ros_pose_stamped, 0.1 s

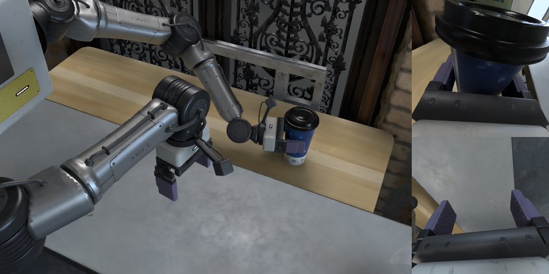R 517 25 286, 0 0 -100, -15 -99 0, 94. L 629 480 56, 96 29 1, 29 -96 0, 71. Base. Camera 824 -482 919, -34 66 -67, 89 45 -1
right_pose: {position: {x: 0.5175, y: 0.0248, z: 0.2858}, orientation: {x: 0.997, y: -0.075, z: 0.000, w: 0.000}}
right_gripper: {position: 0.0937}
left_pose: {position: {x: 0.6293, y: 0.4801, z: 0.0564}, orientation: {x: -0.695, y: -0.103, z: -0.704, w: 0.103}}
left_gripper: {position: 0.0714}
base: {forward: 0.0000, left: 0.0000, turn_left: 0.000}

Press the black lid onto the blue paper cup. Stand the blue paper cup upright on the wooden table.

right_pose: {position: {x: 0.5170, y: 0.0245, z: 0.2856}, orientation: {x: 0.997, y: -0.075, z: 0.000, w: 0.001}}
left_pose: {position: {x: 0.6285, y: 0.4800, z: 0.0589}, orientation: {x: -0.698, y: -0.103, z: -0.701, w: 0.103}}
left_gripper: {position: 0.0680}
base: {forward: 0.0000, left: -0.0002, turn_left: 0.000}
